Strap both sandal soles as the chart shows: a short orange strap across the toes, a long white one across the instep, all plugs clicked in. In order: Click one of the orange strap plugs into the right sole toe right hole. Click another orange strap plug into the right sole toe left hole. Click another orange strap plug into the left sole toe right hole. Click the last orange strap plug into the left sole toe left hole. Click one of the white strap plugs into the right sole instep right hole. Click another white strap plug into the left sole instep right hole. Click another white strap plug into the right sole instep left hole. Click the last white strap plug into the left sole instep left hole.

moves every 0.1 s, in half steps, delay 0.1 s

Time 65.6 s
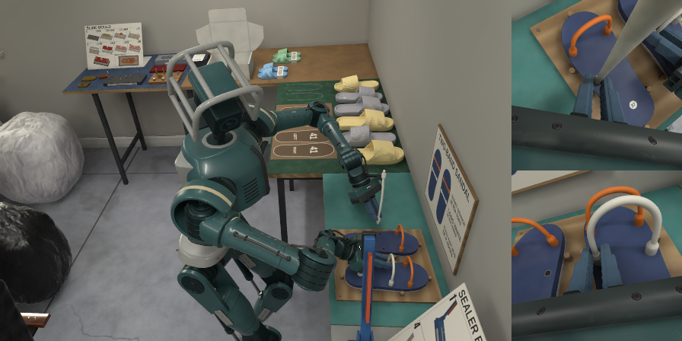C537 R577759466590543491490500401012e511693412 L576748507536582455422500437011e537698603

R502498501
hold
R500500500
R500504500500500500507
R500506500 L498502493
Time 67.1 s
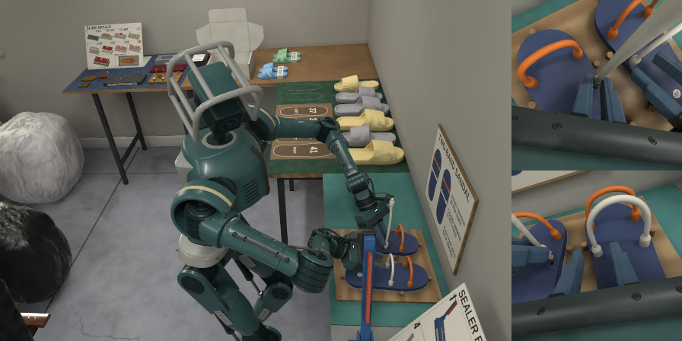C537 R568756467590543491490500401035e509693409 L579757488537580453422499437012e544706586

R419468506e494490487
R422470503e495490490
R430472499
R449476498
R470484500 L500502500
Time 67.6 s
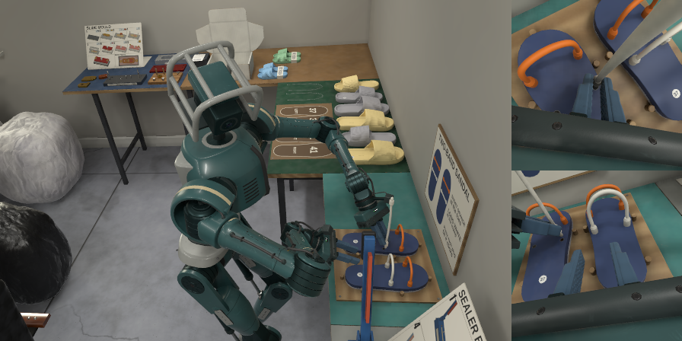C537 R550749468590543491490500401035e508691406 L579757488537580453422499437012e544705586

R487492500
hold
hold
hold
hold
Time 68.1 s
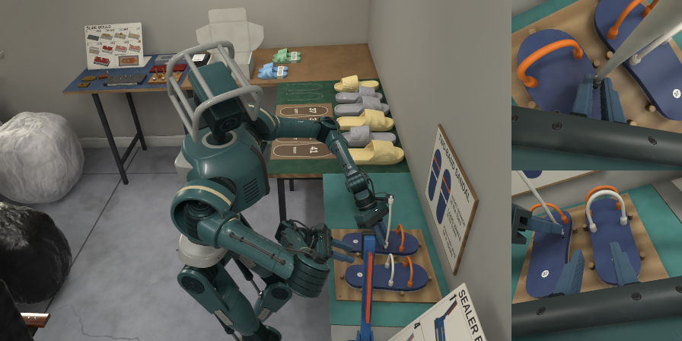C537 R547747467590543491490500401035e507691406 L579757488537580453422500437012e544705586

hold
hold
hold
hold
hold
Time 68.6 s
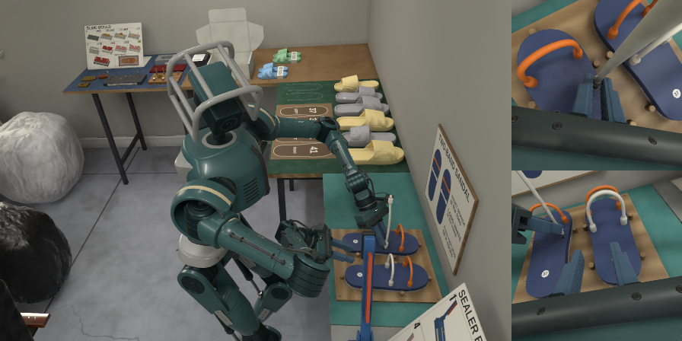C537 R548747467590543491490500401035e507691406 L579757488537580453422499437012e544705586

hold
L497502501
L497502503
L496504505
L494504504
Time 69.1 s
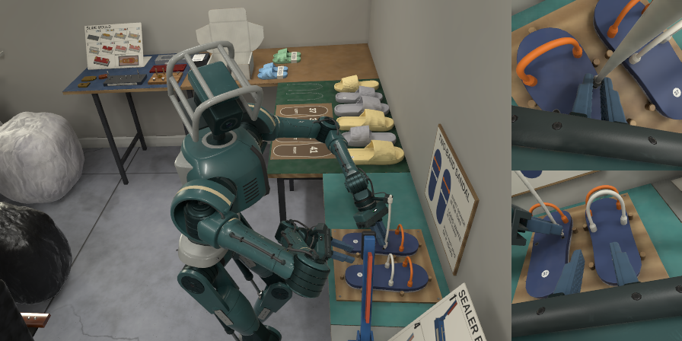C537 R547748467590543491490500401035e507691406 L579757488537580453422500437012e544706586

L495508502
L497512501
L500516500
L500520500
L500526500
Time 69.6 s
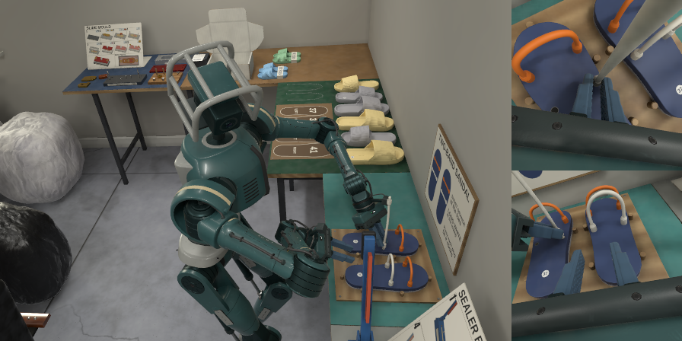C537 R547747467590543491490500401035e507691406 L578760489538580453422500437012e543707587

L500528500
L499530502
L499534502
hold
hold
